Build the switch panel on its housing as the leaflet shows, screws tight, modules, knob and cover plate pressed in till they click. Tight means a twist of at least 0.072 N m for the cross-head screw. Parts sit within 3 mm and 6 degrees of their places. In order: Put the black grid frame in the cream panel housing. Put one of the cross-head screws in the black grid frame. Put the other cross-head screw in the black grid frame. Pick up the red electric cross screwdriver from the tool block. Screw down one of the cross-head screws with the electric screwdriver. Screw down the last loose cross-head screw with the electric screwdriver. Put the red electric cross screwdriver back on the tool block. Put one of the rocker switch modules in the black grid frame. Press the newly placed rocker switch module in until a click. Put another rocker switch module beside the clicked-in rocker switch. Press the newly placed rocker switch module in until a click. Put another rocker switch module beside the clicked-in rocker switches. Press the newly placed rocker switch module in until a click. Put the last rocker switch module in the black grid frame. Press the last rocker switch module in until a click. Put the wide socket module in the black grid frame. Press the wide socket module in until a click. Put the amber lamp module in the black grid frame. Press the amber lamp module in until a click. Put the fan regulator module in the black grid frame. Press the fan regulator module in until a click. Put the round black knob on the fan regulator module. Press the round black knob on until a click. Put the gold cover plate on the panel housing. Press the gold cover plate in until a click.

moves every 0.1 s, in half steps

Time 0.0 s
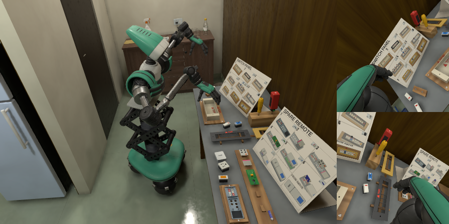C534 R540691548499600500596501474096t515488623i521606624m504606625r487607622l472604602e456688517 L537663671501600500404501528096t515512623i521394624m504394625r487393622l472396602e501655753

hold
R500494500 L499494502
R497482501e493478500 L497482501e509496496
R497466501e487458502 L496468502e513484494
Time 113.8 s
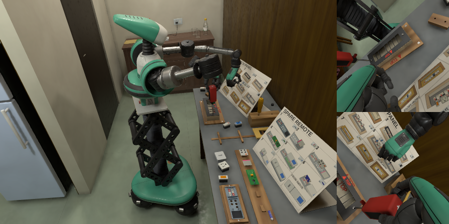C534 R550688575507597476594502533035t524518624i523569625m506567625r490543555l478542551e536613497 L596702607549587489587453516007t517469606i518437608m507457574r490460566l479461560e517640640

hold
hold
hold
hold
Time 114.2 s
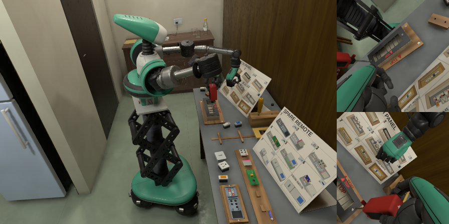C534 R551686575508597477595500533035t521518624i522569625m506567625r490543555l478542551e536612497 L596702607549587489587453516007t517469606i518437608m507457574r490460566l479461560e517640640

R497502498e499496502
R495502497e498496503
Re498496503
hold
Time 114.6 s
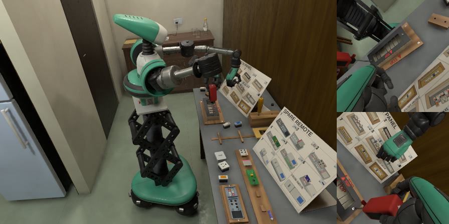C534 R550687575507597477595500532035t521518624i522569625m506567625r490543555l478542551e536611497 L596702607549587489587453516007t517469606i518437608m507457574r490460566l479461560e517640640

R497498501
hold
R500496500t500544483i499478492m499481491 L495498504500496500500
R500490500t500542485i499479493m499482492 L485494512496482502500
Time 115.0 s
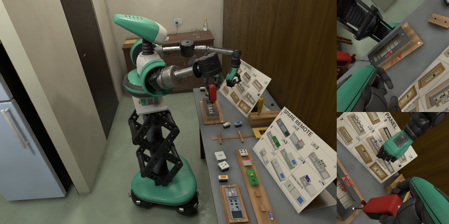C534 R550687575507597477595501532035t521518624i522569625m506567625r490543555l478542551e536611497 L596702607549587490587453517007t517469606i518437608m507457574r490460566l479461560e517640641

R499484502t499540486i499480494m499483493 L475490522492468502500
R497478501t499539487 L467486531489456503500
R499466502t499538487i499481494m499484493 L459484536488450504500
R497448501 L457482539485448505500
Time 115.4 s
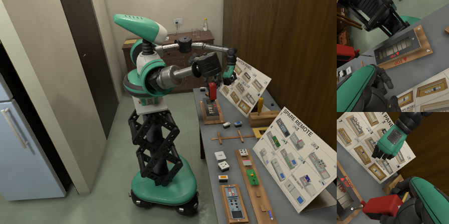C534 R550683575507597477595501532035t520518624i523569626m506567625r490543555l478542551e534610496 L590700613549587498579457543007t517469606i518437608m507457574r490460566l479461560e513638658

R497424501 L457484539484446507500
R498400499t501537488i498482494 L458484537484446507500
R506386499m500484493 L456484536485444505500e453490576
R518380497 L458484537485444505500e449486572
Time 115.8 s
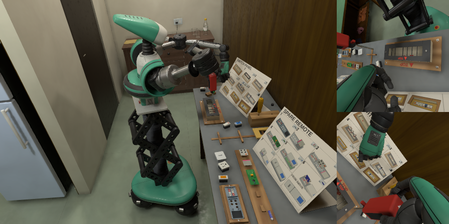C534 R551665575508597477595500532035t520518624i523569625m506568625r490543555l478542551e530605493 L581696621545589507557466574007t517469606i518437608m507457574r490460566l479461560e504637675

R541390495499502502500 L457484539485446505500
R574418487499506502500e489488495 L460482539484446507500
R602450483499508502500 L460484539486446508500
R618476481499508502500 L461484540487444506500
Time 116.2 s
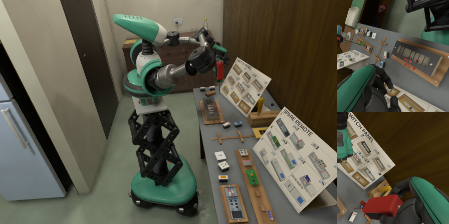C534 R564647573506597476596502529035t520518624i523569625m507568625r490543555l478542551e527602492 L572693630537592513525476594007t517469606i518437608m507457574r490460566l479461560e493635688

R622490482499506502500 L461484540487444506500
R623498480500506500500t502536488e517510518 L460482539485446505500e435488544
R623498480500508500500 L459482540485446505500e434486539
R622498482500508500500 L459482540485446505500e434490534
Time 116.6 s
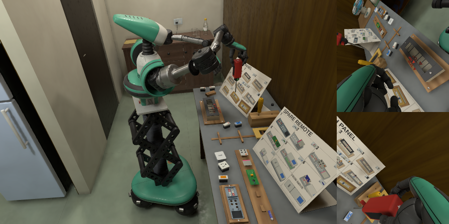C534 R589647569502597476597504524035t522518624i523569625m507567625r490543555l478542551e531604496 L564690638527595517488486598007t517469606i518437608m507457574r490460566l479461560e479633697

R622498482498506499500 L459484540485444505500e432492531
R623500480498506499500 L460484539487444506500
R625496481499508497500 L461480540487446506500
R622502482501508498500 L459486540486446508500
